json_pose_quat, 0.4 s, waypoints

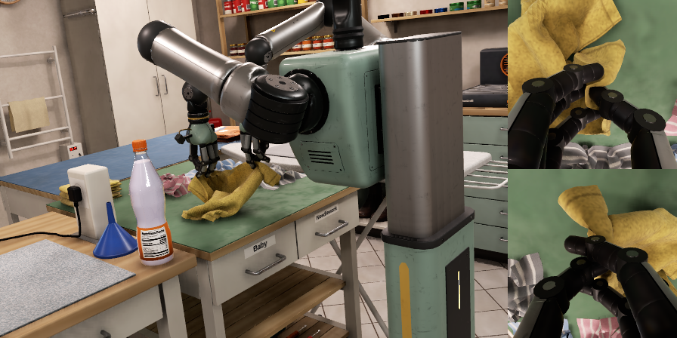R 454 -104 996, 5 -2 -100, 2 100 -1, 0, tips 0 9 140, 23 -15 139, 0 22 152, -23 -14 138. L 574 4 978, 5 -1 -100, 100 4 5, 0, tips 0 6 145, 23 1 144, 0 -12 148, -23 6 144. Base. Camera -607 1011 1347, 68 -70 -24, -73 -67 -10
{"right": {"position": [0.454, -0.104, 0.996], "rotation": [0.028, 0.012, 1.000, -0.007], "gripper": 0.000, "thumb": [0.000, 0.009, 0.140], "index": [0.023, -0.015, 0.139], "middle": [0.000, 0.022, 0.152], "ring": [-0.023, -0.014, 0.138]}, "left": {"position": [0.574, 0.004, 0.978], "rotation": [0.020, 0.692, 0.721, 0.015], "gripper": 0.000, "thumb": [0.000, 0.006, 0.145], "index": [0.023, 0.001, 0.144], "middle": [0.000, -0.012, 0.148], "ring": [-0.023, 0.006, 0.144]}, "base": [0.000, 0.000, 0.000]}

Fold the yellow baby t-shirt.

{"right": {"position": [0.468, -0.119, 1.026], "rotation": [0.067, -0.113, 0.991, -0.022], "thumb": [0.000, 0.026, 0.126], "middle": [0.000, -0.015, 0.136], "ring": [-0.023, -0.013, 0.138]}, "left": {"position": [0.560, 0.019, 1.018], "rotation": [0.047, 0.682, 0.728, 0.043], "thumb": [0.000, -0.006, 0.139], "middle": [0.000, 0.000, 0.144]}, "base": [0.000, 0.000, -0.001]}
